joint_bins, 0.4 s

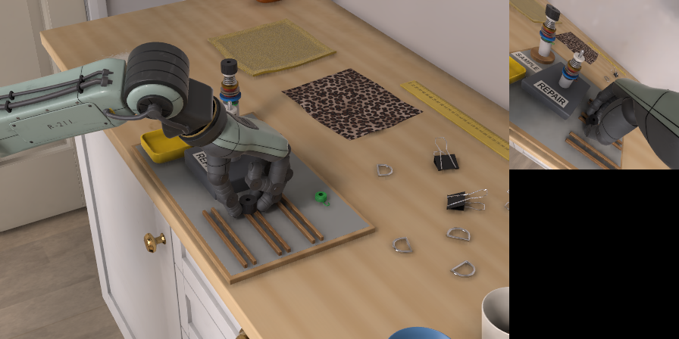R joints 22 2 107 23 -79 -38, 549 -84 932, 0 0 -100, 95 31 0, 19, tips 19 36 149, 31 75 150, 8 74 149, -14 52 67. Torso joints 781. Camera 369 -949 1582, 18 81 -56, 97 -23 -2

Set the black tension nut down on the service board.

128 128 128 128 128 128 56 128 125 129 128 130 128 128 131 128 128 127 131 128
